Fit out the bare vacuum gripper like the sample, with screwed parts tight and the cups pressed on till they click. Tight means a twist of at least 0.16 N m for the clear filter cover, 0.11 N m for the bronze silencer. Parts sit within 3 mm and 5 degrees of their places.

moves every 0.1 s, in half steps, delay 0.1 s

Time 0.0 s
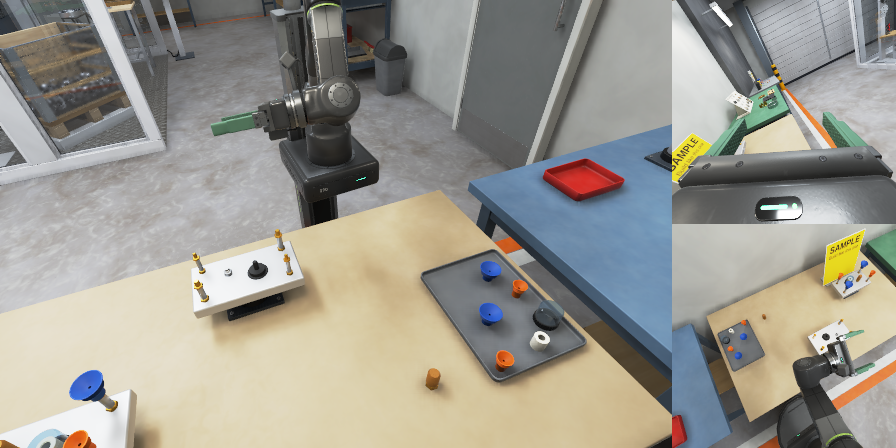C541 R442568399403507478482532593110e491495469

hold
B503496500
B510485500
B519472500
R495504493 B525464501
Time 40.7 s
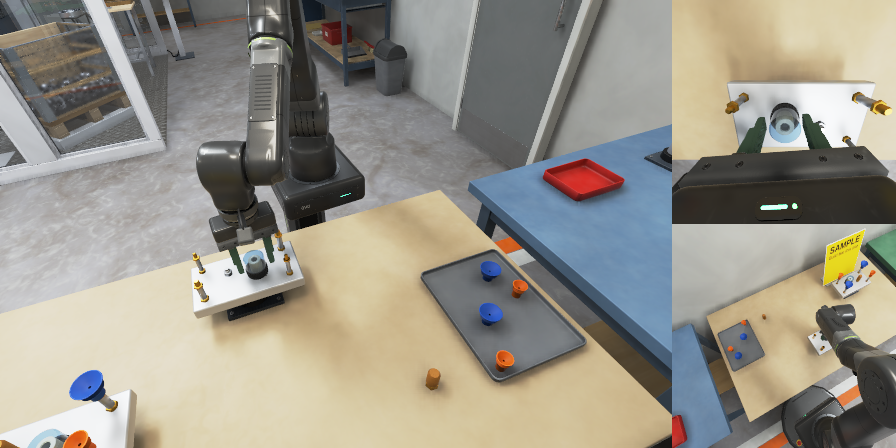C541 R454628365500600500420500440051e473504427

R499500502500392500500
R501500503500392500500
R501498503500392500500
R501498503500390500500
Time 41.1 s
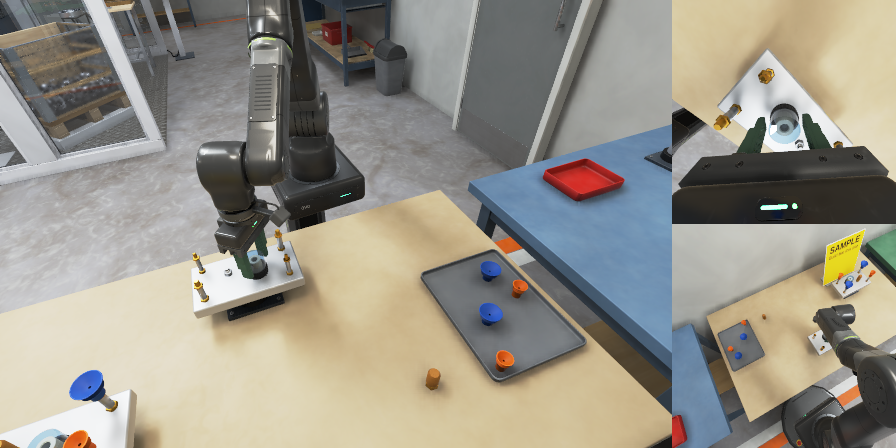C541 R454628364500600500490500401051e473504427

R501498503500390500500
R501498503500392500500
R501498503500392500500
R499500502500392500500
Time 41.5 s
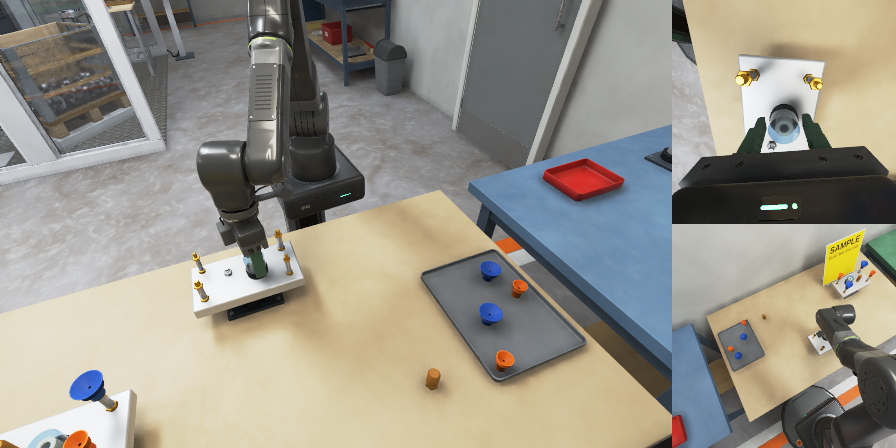C541 R454628365500600500567500425051e473504428

R499500502500392500500
R501498503500392500500
R501498503500392500500
R501498503500392500500
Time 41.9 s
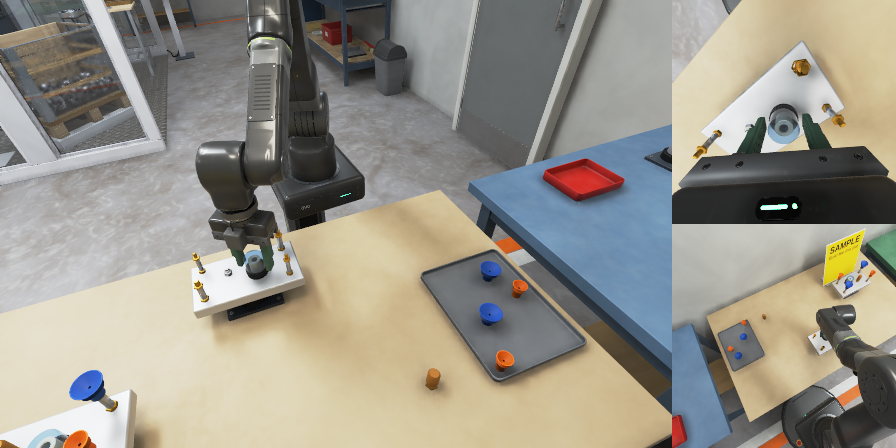C541 R454628365500600500600500498051e473504428

R502500501500392500500
R502498501500390500500
R501498503499390502500
R499498502499392502500
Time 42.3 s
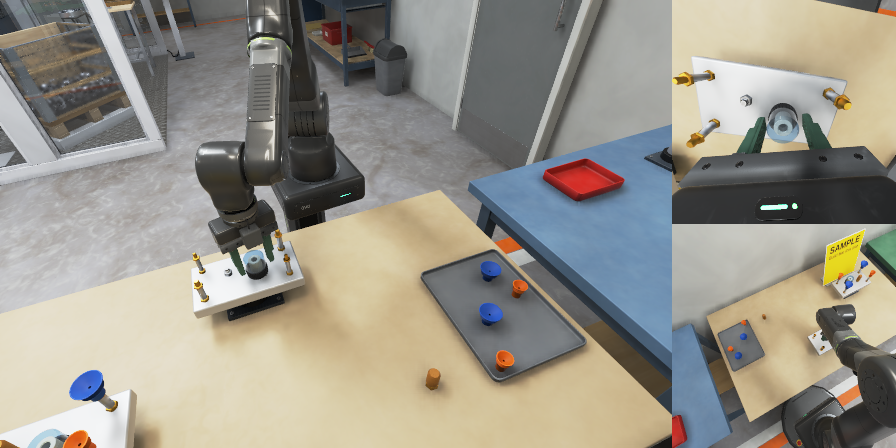C541 R455628364501600500576499565051e473504427

R501498503500392500500
R501500503500392500500
R501500503500396500480
R501498503500418500500
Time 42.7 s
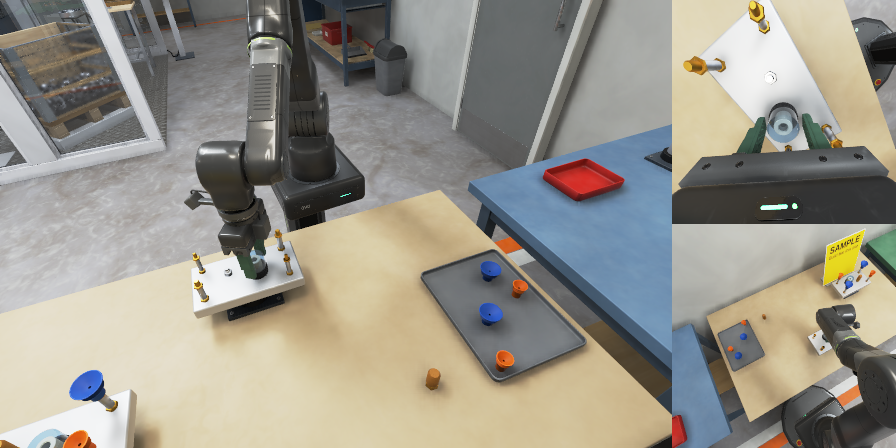C541 R454628365500600500493500600051e473504427

R499498502500446500500
R499498502500472500500
hold
hold
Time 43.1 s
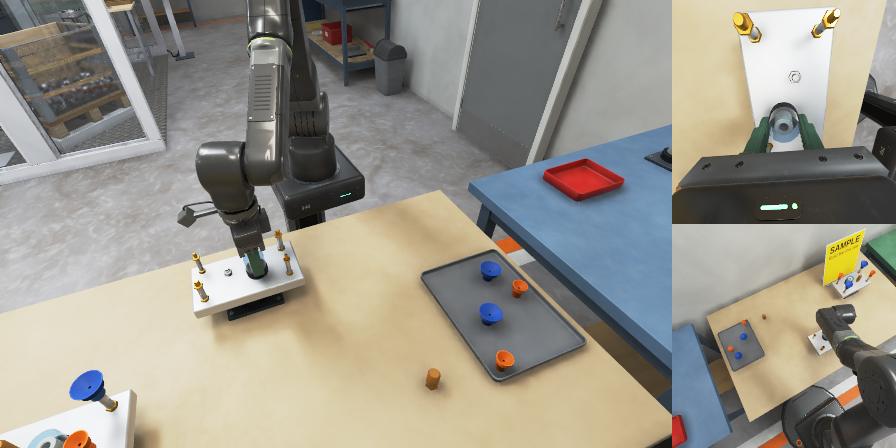C541 R455628364500600500459500591040e473504427

hold
hold
R501498503500524500500
R501498503500550500500
R499498502500574500500
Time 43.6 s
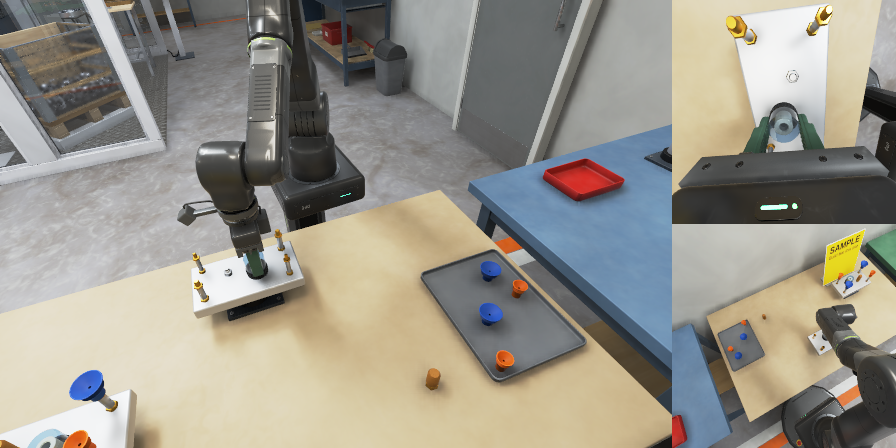C541 R455628364500600500477500597040e473504427

R499498502500592500500
R499498502500598500500
R500498504500600500500
R500498504500602500500
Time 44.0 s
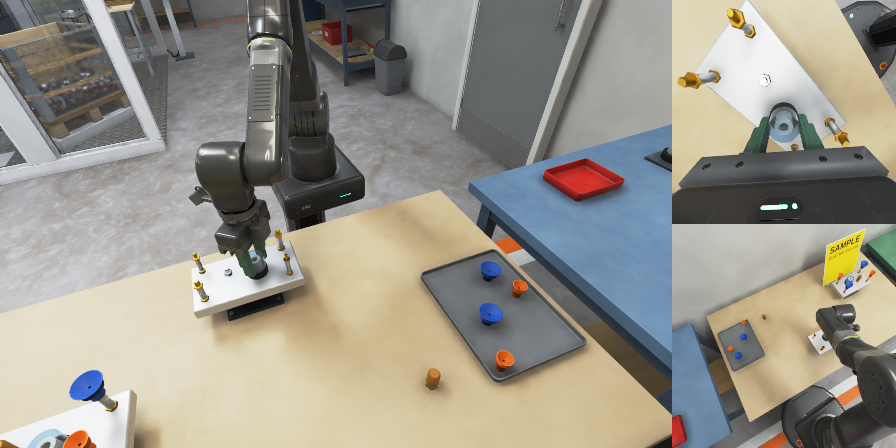C541 R455628364500600500538500592040e473504427

R500498504500600500500
R500498504500600500500
R500498504500602500500
R502498505500602500500
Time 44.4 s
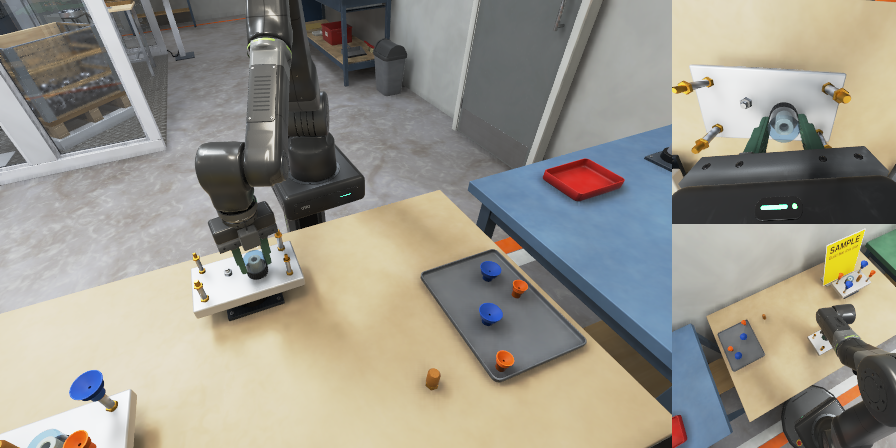C541 R454628364500600500595500531040e473504427

R502498505500600500500
R502498505500600500500
R502498505500600500500
R504498506500600500500
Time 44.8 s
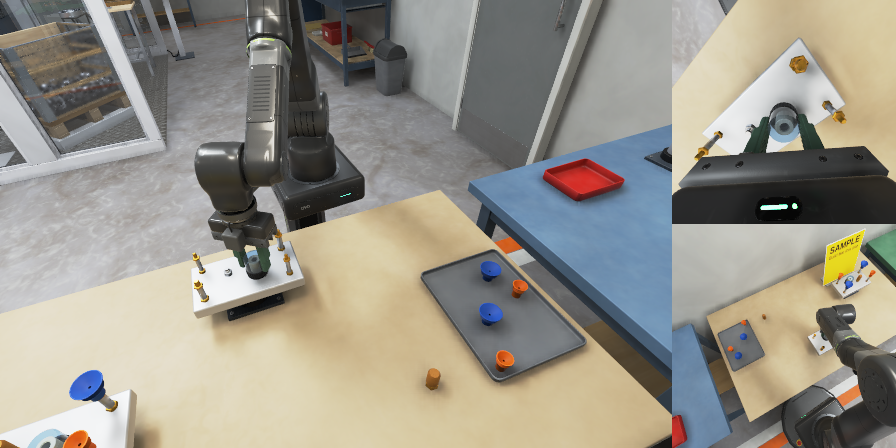C541 R454628364500600500590500456040e473504427

R504498506500602500500
R504498506500602500500
R504498504500600500500
R504498504500600500500
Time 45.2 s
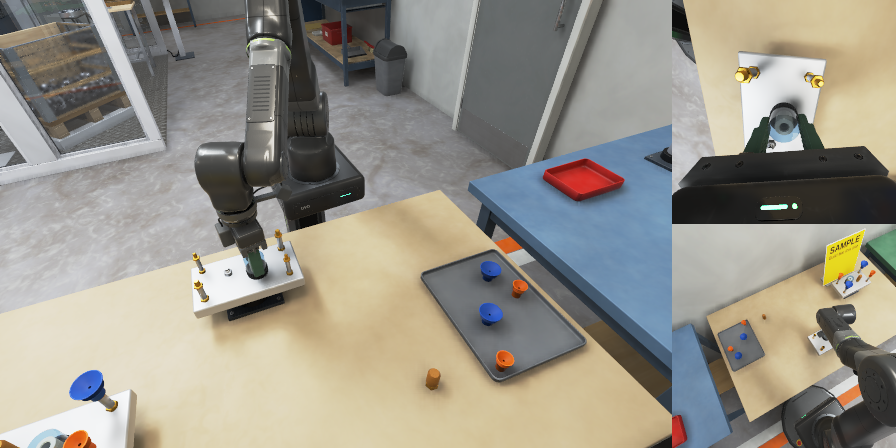C541 R454628364500600500534500406040e473504427

R504498504500600500500
R504498504500600500500
R505498503500602500500
R505498503500600500500
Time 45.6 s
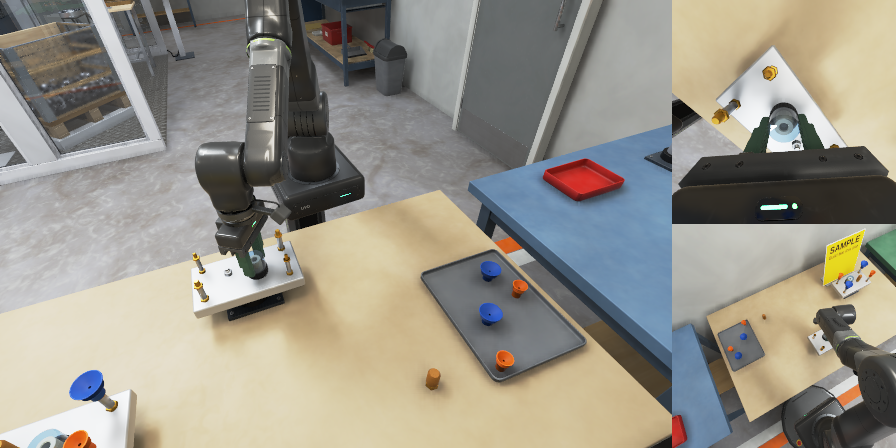C541 R454628364500600500459500409040e473504427

R505498503500598500500
R505498503500592500500
R504498502500584500500
R504498502500572500500
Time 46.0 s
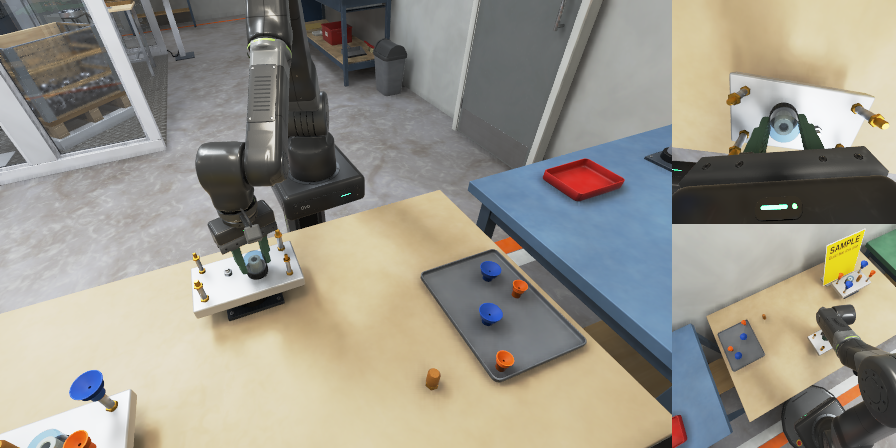C541 R454629365500600501412500453040e473504427

R504498502498566499500
R504498502498542499500
hold
R503498504500512500500
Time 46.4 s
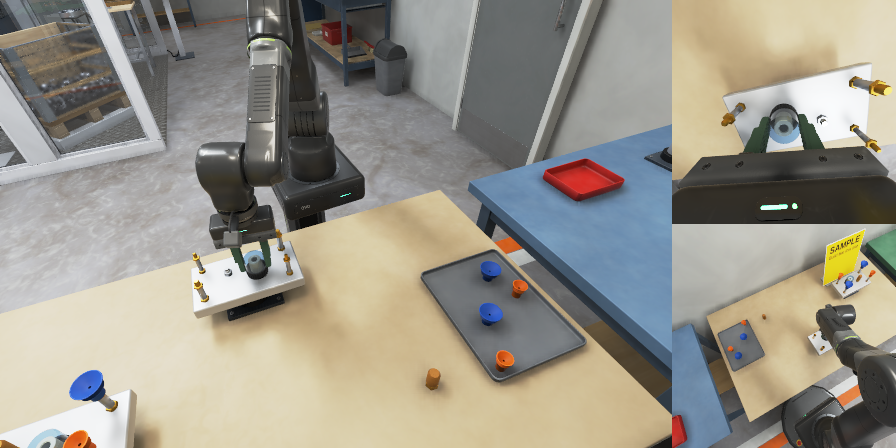C541 R454629364500600500402500478040e473504427

hold
R503498504500508500490
R503498504500506500520
hold
hold
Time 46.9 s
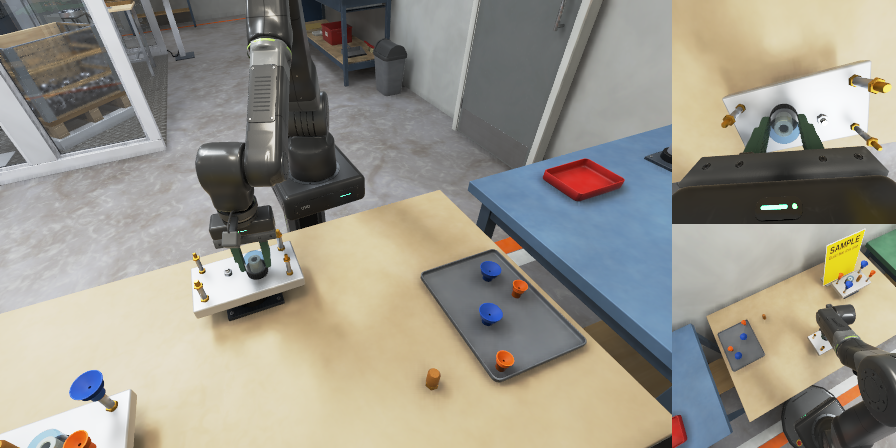C541 R454629364500600500402500479039e473504427

hold
hold
hold
hold
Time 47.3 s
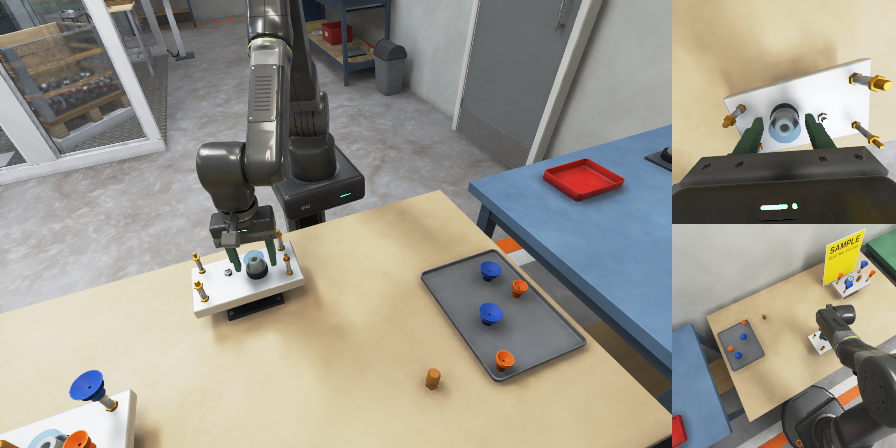C541 R454629364500600500402500481059e473504427

hold
R502478501
R504456500
R516430495500498500500
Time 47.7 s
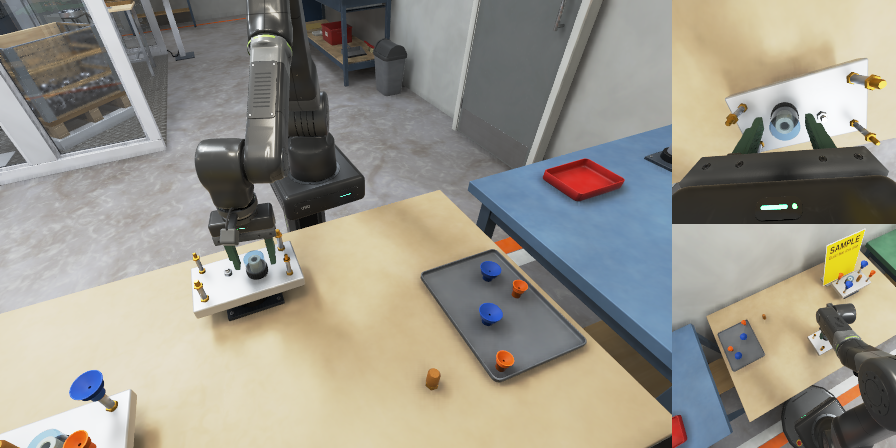C541 R455624364500600500402500482059e473503430

R529416486500492500494
R549420473500482500500
R566434461500472500485
R581456453500466500500
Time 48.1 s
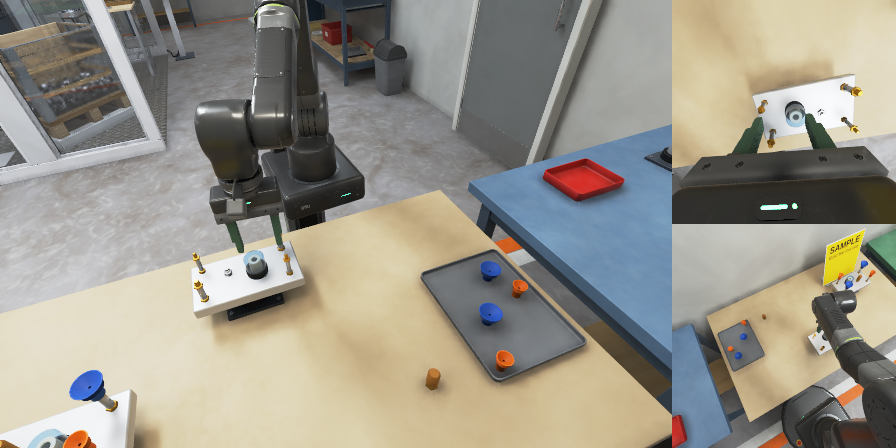C541 R465607358500600500405500469059e477500436

R589476451500464500479
R591494447500464500500
R591506447501464498500
R591516447501464498500
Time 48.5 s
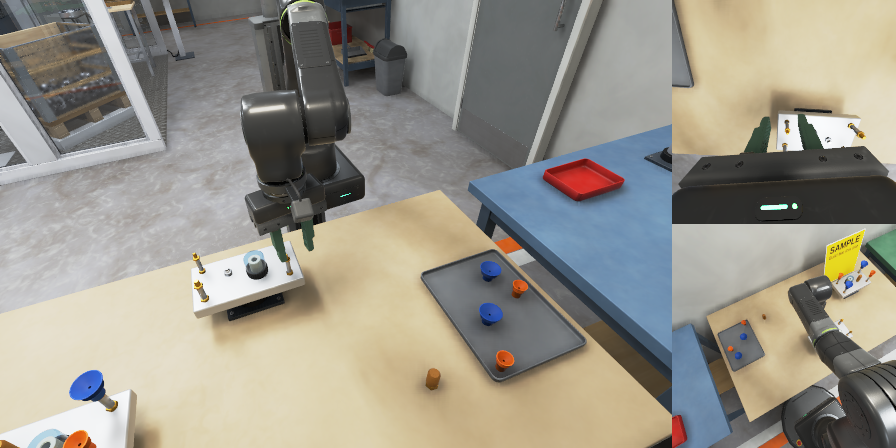C541 R485605346500600500417500444038e485504428

R590520449500464500500
R588526448498464499500
R588530450498462499500
R587534452498462499500
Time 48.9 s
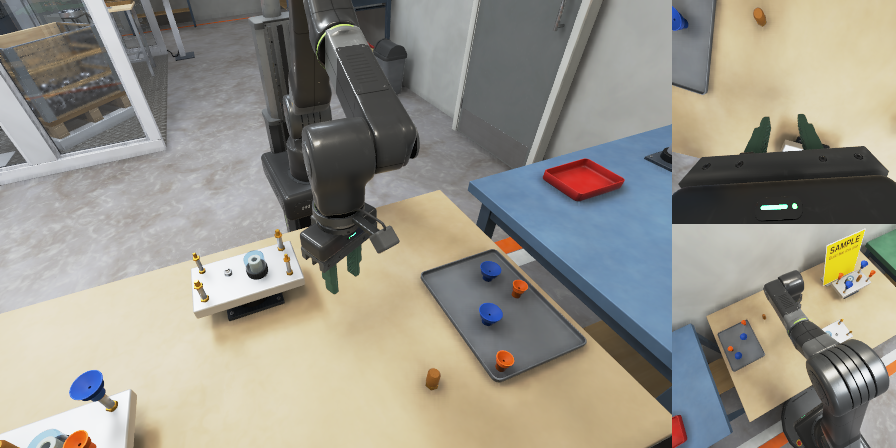C541 R504611334499600500436500423038e495512417

R584538452498464499500
R582542452499464497500
R581546453501466498500
R578550456500470500500
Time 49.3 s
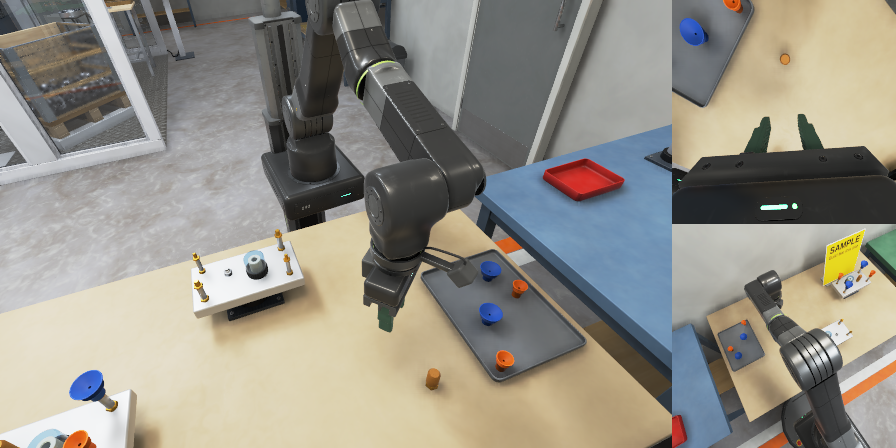C541 R523620323500600501459501409038e505525406

R572550458498474499500
R554544469498484499500
R531538482
R514528494
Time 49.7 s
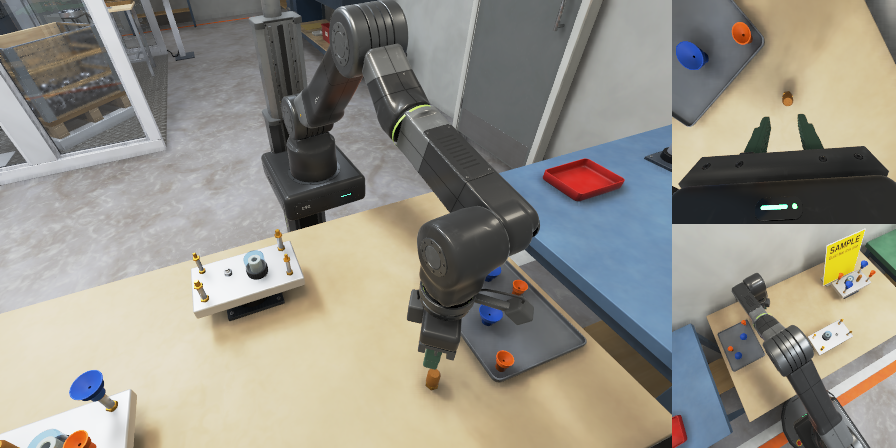C541 R535631316499600501471500404038e513537399

R503520499
R497512501
R497508501
hold
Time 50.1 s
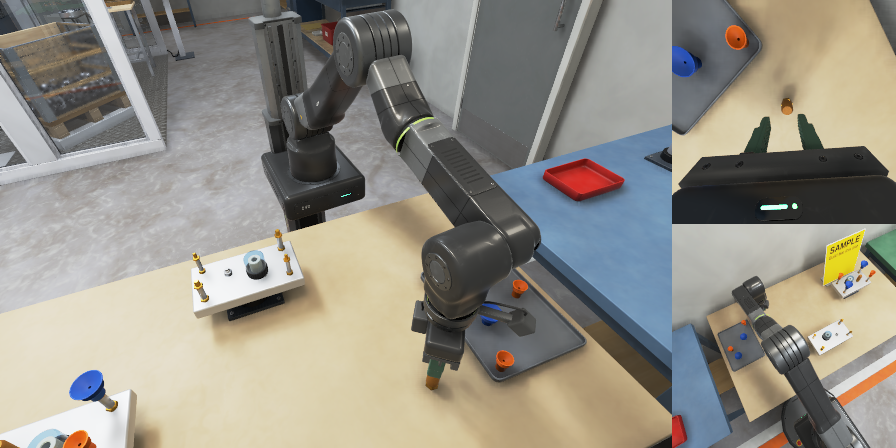C541 R536634316500600500471500404038e514538398

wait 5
R496498503
hold
R499498502
hold
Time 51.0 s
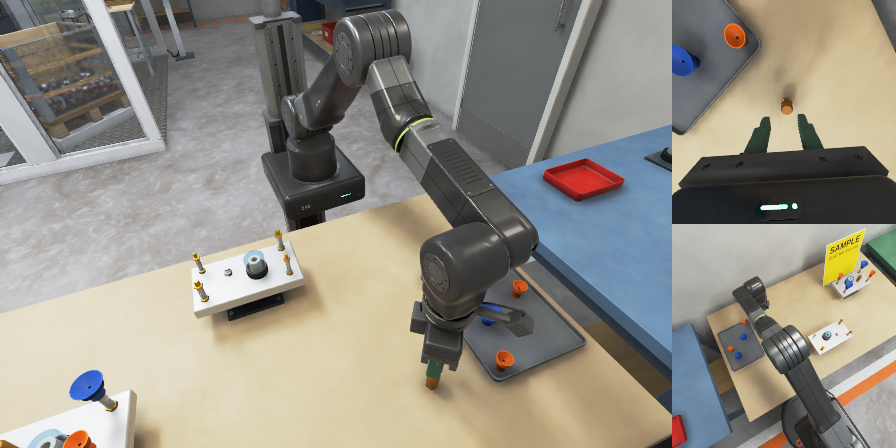C541 R535634316500600500471500404038e514538398

R500502500
R501516498
R500534496
R500542496
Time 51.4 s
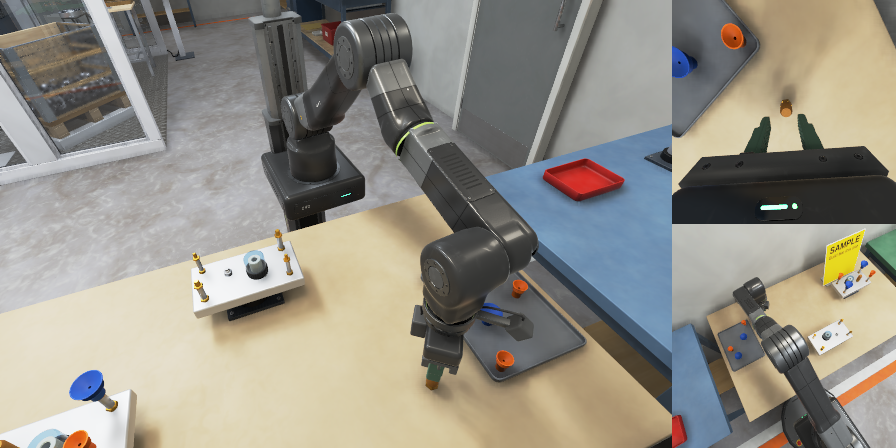C541 R536638315500600500471500404038e514541396

R500542496
R500536500
R499526502
R499516502
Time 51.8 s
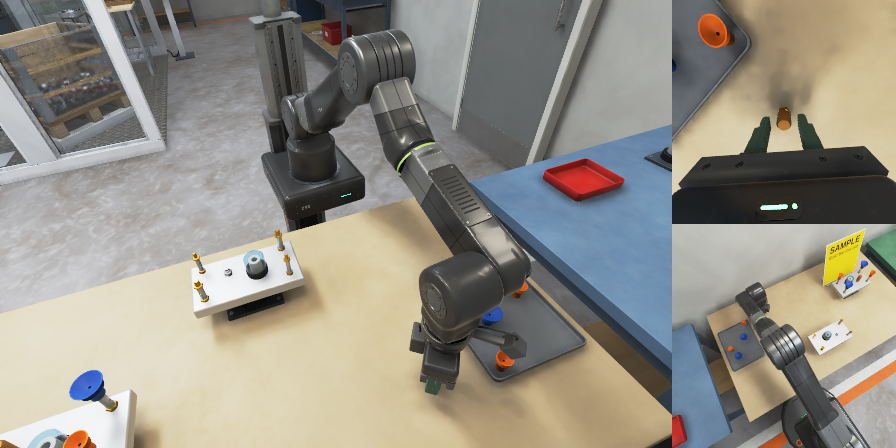C541 R536647314500600500471500404038e515545394

R499510502500500500471
R499506502
hold
hold
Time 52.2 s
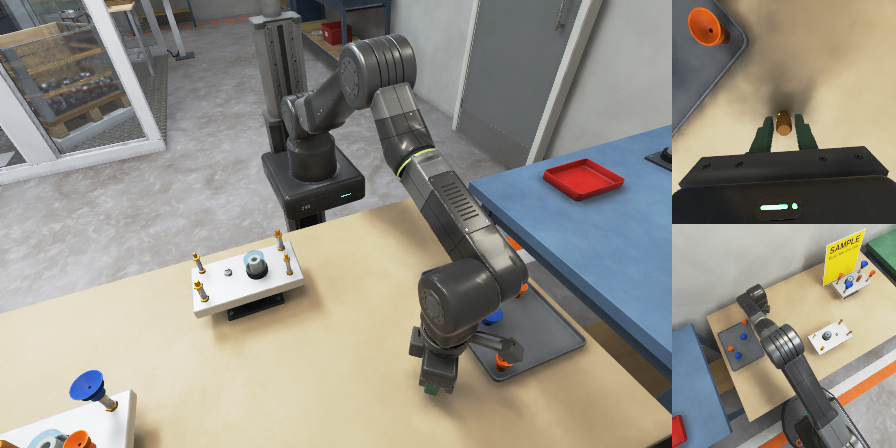C541 R536648314500600500471500404020e515546394

hold
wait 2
R496482504
R487462509498498499500
R464442518498494499500
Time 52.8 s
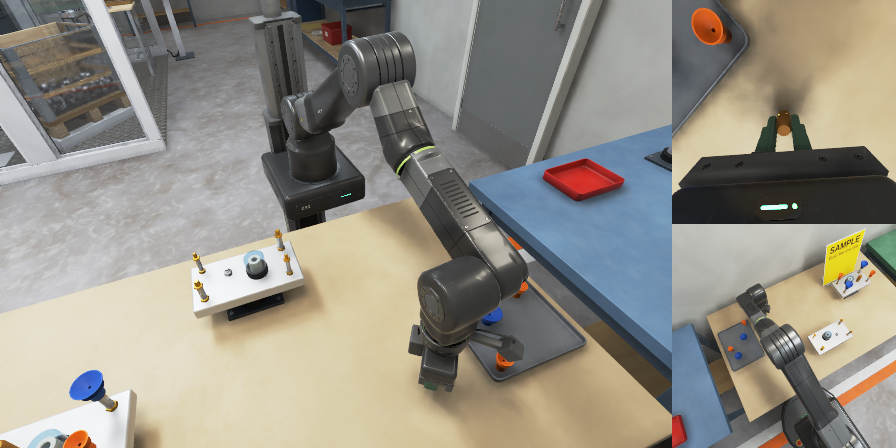C541 R535645315500600500472500404019e514543395

R443434530500490500500
R428438538502482501500
R420446540502472501500
R416452543500466500500
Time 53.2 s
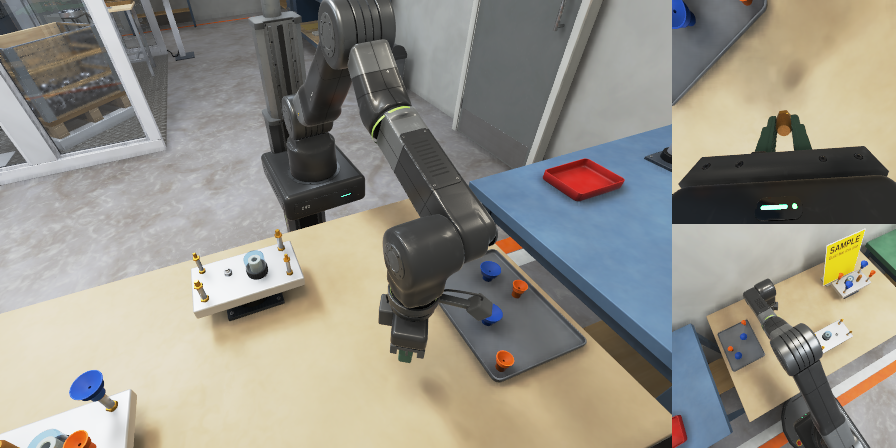C541 R520632322500600500485500401019e505528403

R412456546500464500500
R412460546502464501500
R411464545502464501500
R410466547502466501500
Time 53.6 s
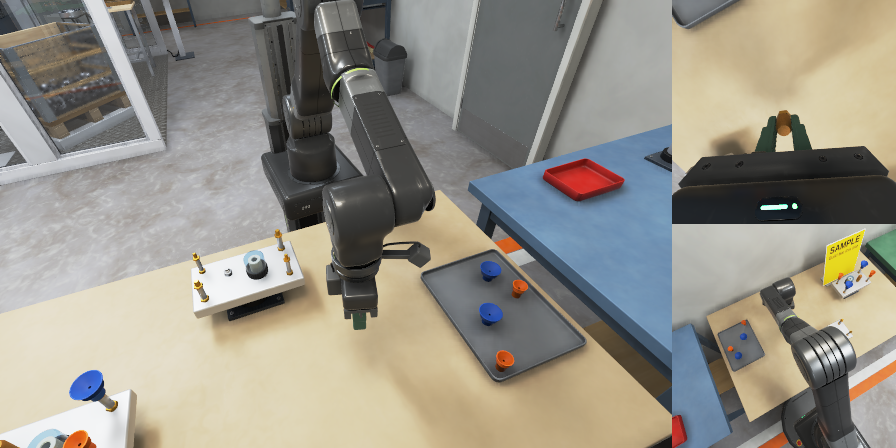C541 R500623332500600500513500401019e494517411

R409468548500466500500
R409472548500464500500
R410474547501464503500
R410476547501466503500
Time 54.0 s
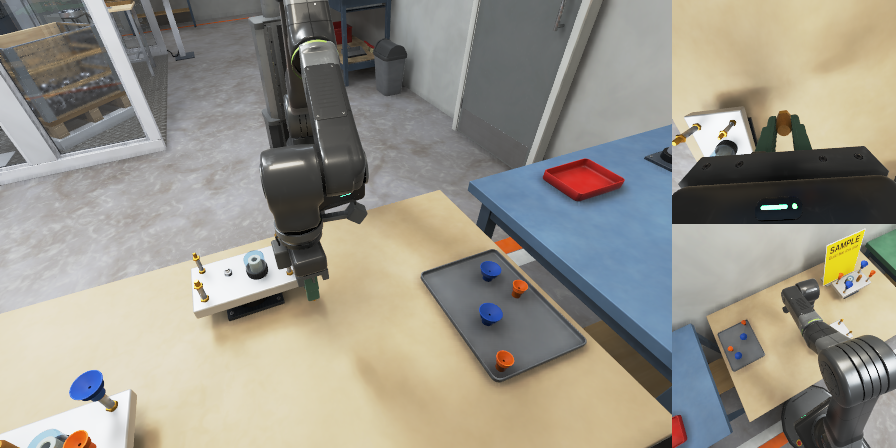C541 R480617342500600500539500408019e484509420

R407478548500466500500
R406482549500464500500
R407486548501464503500
R407490548501464503500
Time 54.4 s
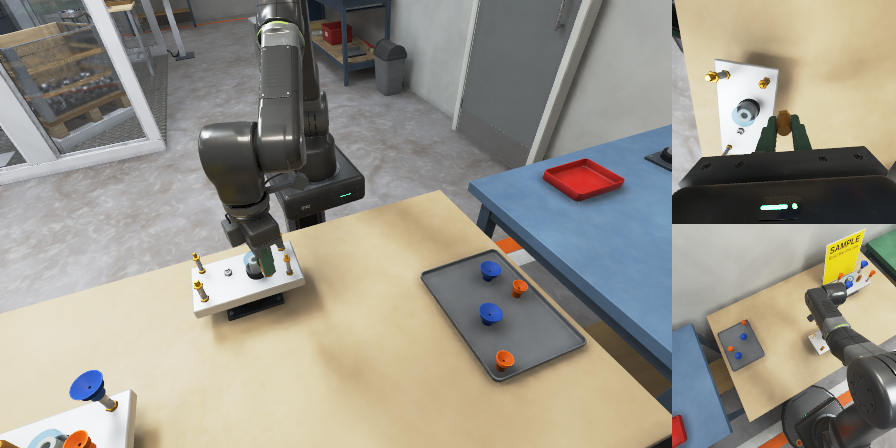C541 R460613352500600500562500422019e475504428

R409496548500466500500
R415508545500474500500
R427520539499484502500
R456530525501492503500
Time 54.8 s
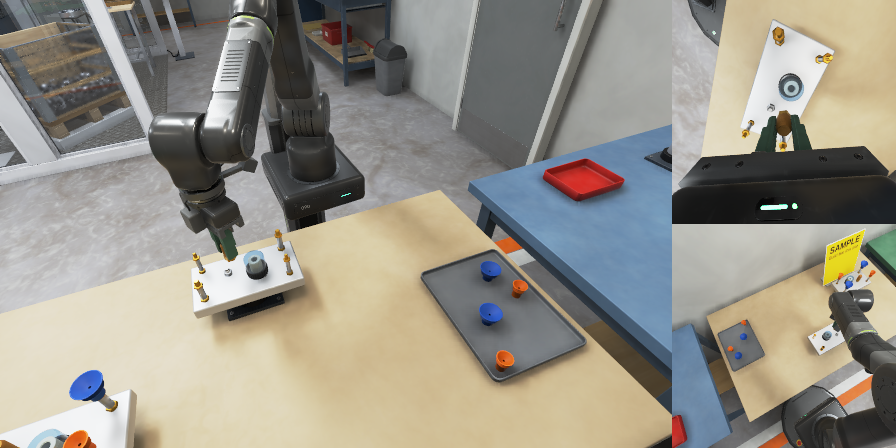C541 R441615362501600500577499436019e468502432

R483532512
R498526504
R501516503500500500500
R502510501
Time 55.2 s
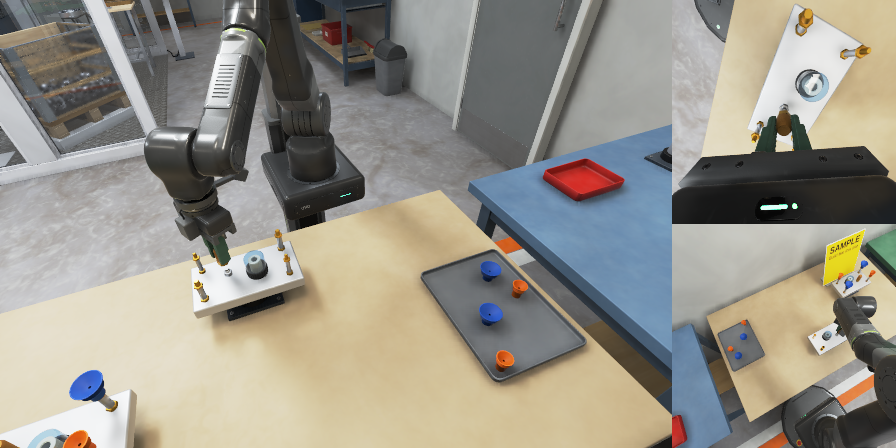C541 R439621363500600500577500437019e466504429

R502506501
hold
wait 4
R503498504
hold
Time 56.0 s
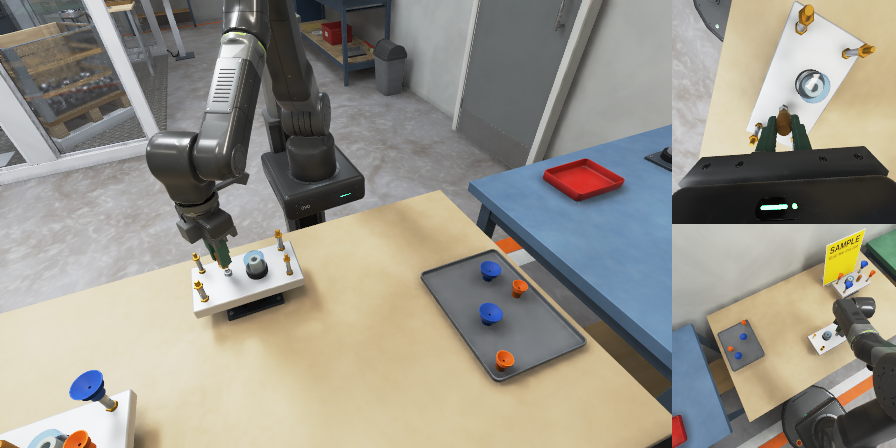C541 R439622363500600500577500437019e466504428

hold
hold
R501504503
R502508505
R500514504
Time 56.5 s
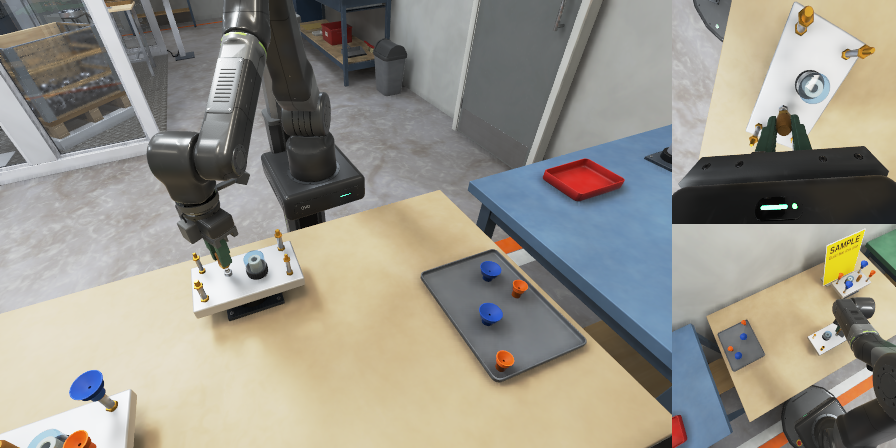C541 R439623363500600500577500437019e466504428

R501516503
R501516503
R501510503
R503504504
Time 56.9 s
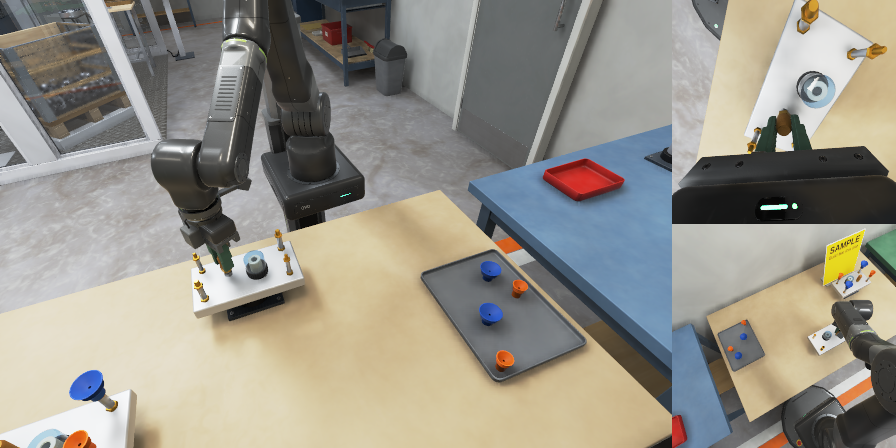C541 R439626363500600500577500437019e466505426

hold
hold
R503504504500524500500
R503504504500552500500
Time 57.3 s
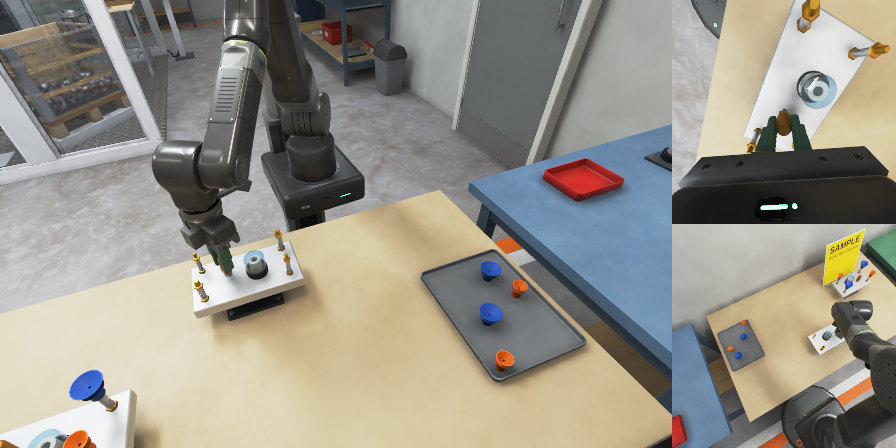C541 R439626363500600500573500431019e466505426

R503504504500578500500
R503504504500596500500
R503504504500606500500
R504504502500608500500
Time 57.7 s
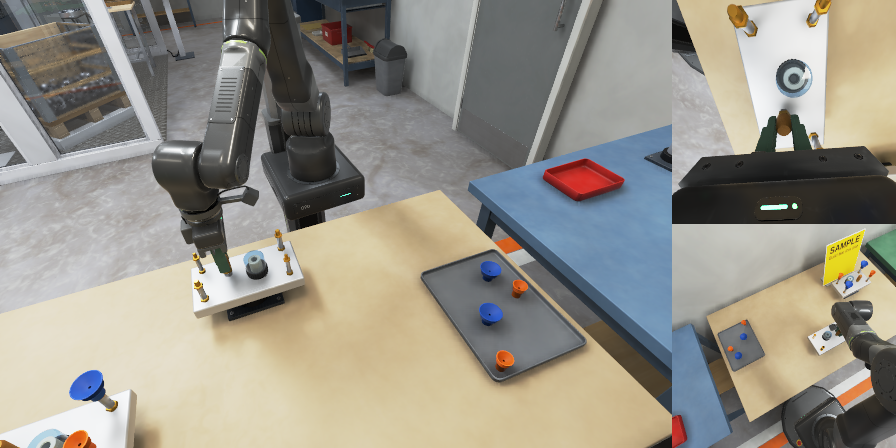C541 R439627363500600500514500401019e466505426

R504504502500606500500
R504504502498606499500
R502504501498608499500
R502504501500608500500
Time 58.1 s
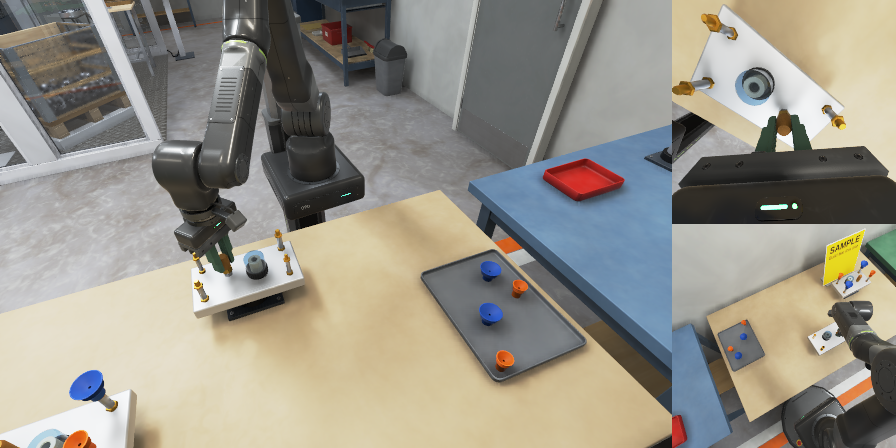C541 R439627363500600500446500416019e466505426

R502504501500606500500
R503504499498602499513
R503504499500582500500
R503504499500556500500
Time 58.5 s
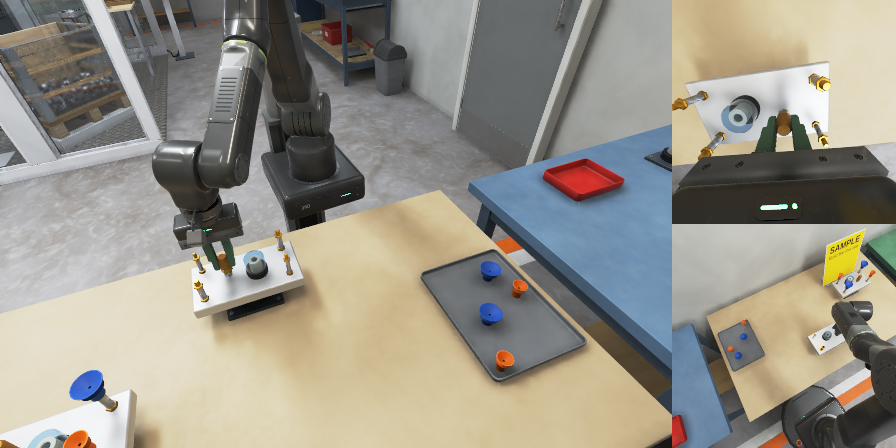C541 R439627364500600500403500476019e466505426

R500504500498528499500
hold
R500504500500502500500
hold
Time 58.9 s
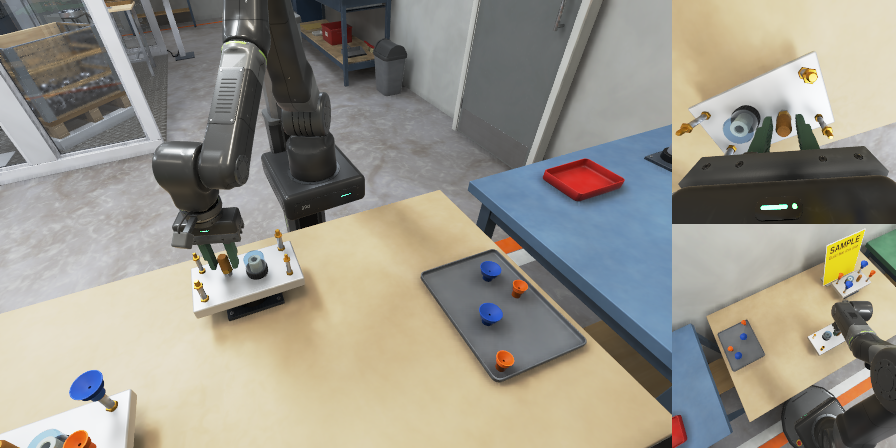C541 R439627363500600501400500495032e466505425

hold
hold
R502498501500476500500
R502498501500448500500
R501498503497424501500
